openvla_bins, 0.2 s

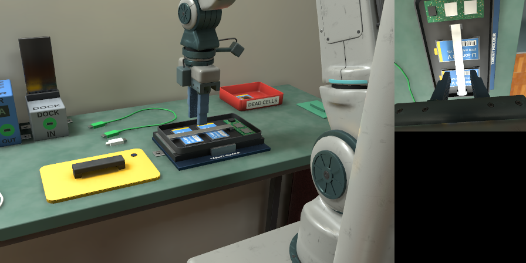R 1 -35 889, -2 91 42, 43 39 -81, 36. Base. Camera 409, 1 -91 -41

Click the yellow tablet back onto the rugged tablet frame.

103 124 108 126 128 128 110 128 128 128
